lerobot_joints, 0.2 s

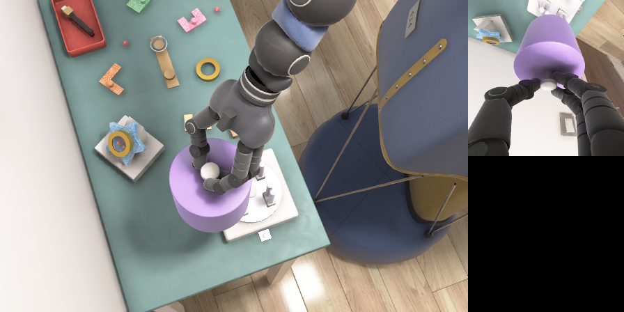R joints 128 6 -86 122 -67 3 79, 524 283 306, 38 40 -83, -71 70 1, 18, tips 0 -20 175, 15 20 177, -15 21 178. Torso joints 516. Camera 472 556 1202, 1 -31 -95, -100 -4 0
{"j1.pos": 128.3, "j2.pos": 6.5, "j3.pos": -85.9, "j4.pos": 121.6, "j5.pos": -66.6, "j6.pos": 3.2, "j7.pos": 79.3, "grip.pos": 12, "thumb_x.pos": 0.0, "thumb_y.pos": -19.7, "thumb_z.pos": 175.1, "index_x.pos": 15.2, "index_y.pos": 20.3, "index_z.pos": 177.2, "middle_x.pos": -15.2, "middle_y.pos": 21.0, "middle_z.pos": 177.5, "t1.pos": 515.7}

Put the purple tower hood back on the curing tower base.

{"j1.pos": 130.0, "j2.pos": 7.4, "j3.pos": -83.6, "j4.pos": 126.4, "j5.pos": -67.4, "j6.pos": 4.7, "j7.pos": 84.2, "grip.pos": 2, "thumb_x.pos": 0.0, "thumb_y.pos": 2.7, "thumb_z.pos": 165.2, "index_x.pos": 15.2, "index_y.pos": 3.3, "index_z.pos": 171.1, "middle_x.pos": -15.2, "middle_y.pos": 2.0, "middle_z.pos": 170.5, "t1.pos": 515.3}
